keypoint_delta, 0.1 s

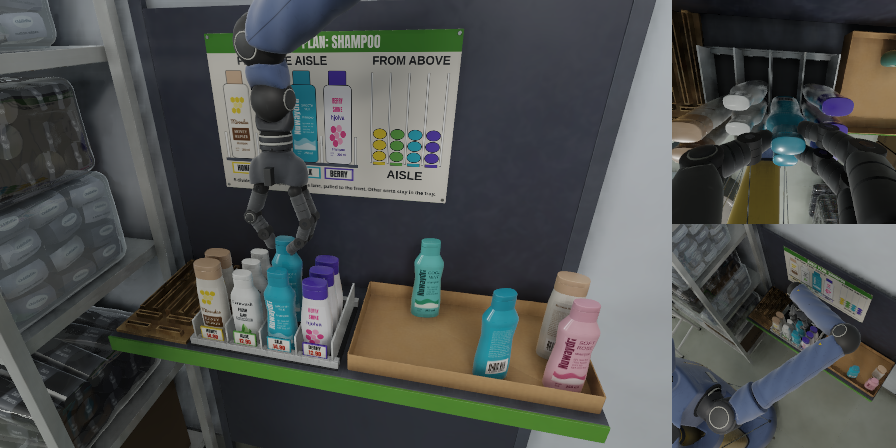R -112 378 693, 0 99 -11, 97 -3 -25, 25, tips 0 -24 176, 15 25 178, -15 23 178. Base. Camera 605, -1 45 90, 100 2 0

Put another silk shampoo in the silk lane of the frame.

R500521495514500497485501504t500528487i500477492m500478491 B500500500
